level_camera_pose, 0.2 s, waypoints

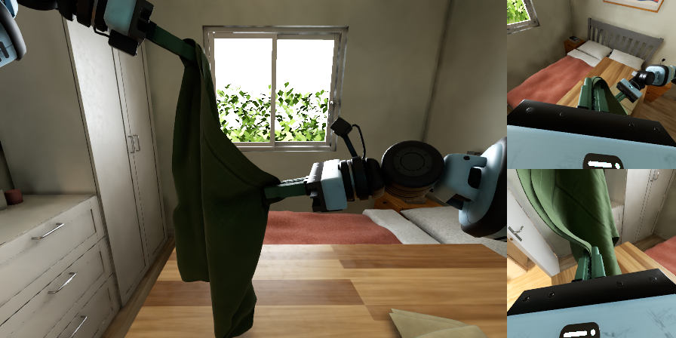R 35 141 373, -90 27 34, 34 -4 94, 3. L -109 -94 420, 79 36 50, 48 14 -87, 3. Base. Head 0 15. Camera 549, 0 26 97, 100 0 0
R509535343410527534534496594003 L473476355579536550548514413003 B500500500 E500500

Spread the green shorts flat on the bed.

R514531343410534527528496596000 L471479353581540543543511410000
